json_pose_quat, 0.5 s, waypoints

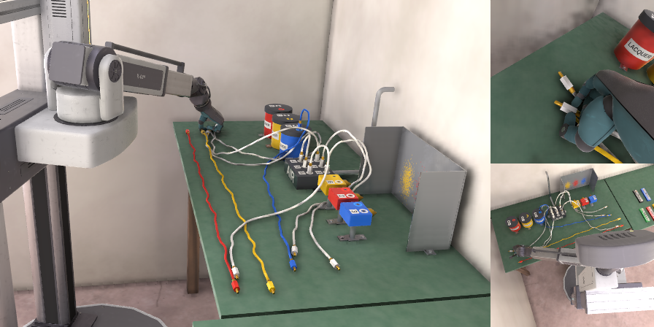R 237 720 797, -25 16 -96, 87 48 -14, 0, tips 18 34 104, 19 60 104, 6 36 87, -9 31 78, -18 32 70. Base. Camera 611 -1306 1518, -10 92 -38, 99 13 5
{"arm": {"position": [0.237, 0.720, 0.797], "rotation": [0.149, -0.510, -0.847, -0.006], "gripper": 0.000, "thumb": [0.018, 0.034, 0.104], "index": [0.019, 0.060, 0.104], "middle": [0.006, 0.036, 0.087], "ring": [-0.009, 0.031, 0.078], "little": [-0.018, 0.032, 0.070]}, "base": [0.000, 0.000, 0.000]}

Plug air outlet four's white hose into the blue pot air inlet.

{"arm": {"position": [0.237, 0.720, 0.803], "thumb": [0.018, 0.042, 0.100], "index": [0.020, 0.052, 0.100], "middle": [0.006, 0.032, 0.079], "ring": [-0.009, 0.029, 0.071], "little": [-0.016, 0.031, 0.062]}}
